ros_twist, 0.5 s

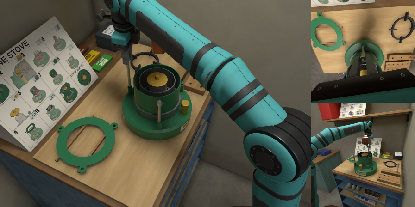R 599 -427 242, 0 0 -100, -8 -100 0, 17. Camera 366 248 827, 13 -64 -75, -98 -20 0

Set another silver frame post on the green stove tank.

twist: {linear: {x: 0.000, y: -0.002, z: -0.047}, angular: {x: 0.00, y: 0.00, z: 0.00}}
gripper: {position: 0.010}
